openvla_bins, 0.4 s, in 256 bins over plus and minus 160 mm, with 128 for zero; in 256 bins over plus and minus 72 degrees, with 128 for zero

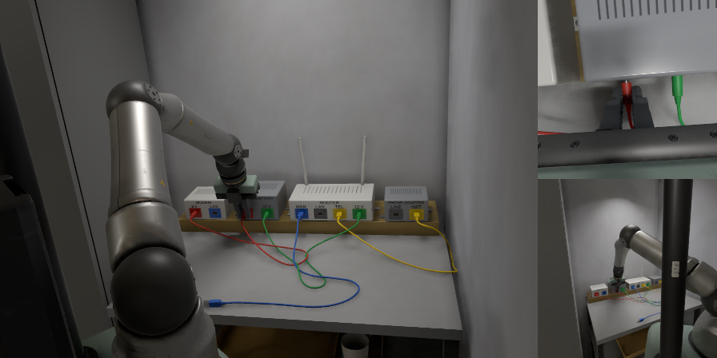R -68 95 1392, 17 76 63, 97 -1 -25, 11. Base. Camera 621, -10 -94 -34

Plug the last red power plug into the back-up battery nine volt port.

130 126 134 129 128 128 0 128 128 128
